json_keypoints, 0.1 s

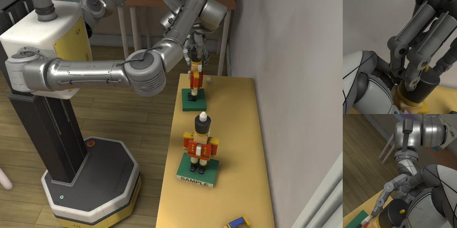R 571 172 275, 0 -1 -100, -42 91 -2, 43, tips 14 21 134, 25 80 135, 7 81 135, -11 45 63. L 571 182 213, 20 -81 -55, -97 -24 0, 37, tips 14 -24 134, 26 -77 135, 6 -77 135, -11 -46 60. Base. Camera 689 -835 899, -16 70 -70, 98 21 -1
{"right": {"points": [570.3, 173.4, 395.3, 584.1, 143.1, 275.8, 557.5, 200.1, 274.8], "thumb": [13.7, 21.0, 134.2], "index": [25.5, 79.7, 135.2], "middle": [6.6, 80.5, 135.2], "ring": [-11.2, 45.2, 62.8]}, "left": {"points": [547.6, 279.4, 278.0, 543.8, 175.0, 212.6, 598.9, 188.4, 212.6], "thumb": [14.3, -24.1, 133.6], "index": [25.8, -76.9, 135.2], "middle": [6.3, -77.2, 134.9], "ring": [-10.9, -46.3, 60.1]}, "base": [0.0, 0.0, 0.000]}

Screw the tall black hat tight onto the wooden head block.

{"right": {"points": [569.4, 173.7, 395.3, 568.8, 149.2, 275.5, 570.6, 196.9, 275.2], "thumb": [13.7, 29.0, 133.2], "index": [25.0, 77.2, 135.1], "middle": [6.6, 75.9, 134.1], "ring": [-11.2, 45.9, 60.7]}, "left": {"points": [547.2, 280.0, 277.7, 550.8, 177.3, 212.3, 591.4, 187.2, 212.4], "thumb": [16.3, -64.3, 118.6], "index": [23.6, -56.6, 129.9], "middle": [6.4, -59.1, 128.8], "ring": [-10.9, -46.2, 60.4]}, "base": [-0.1, 0.0, 0.000]}
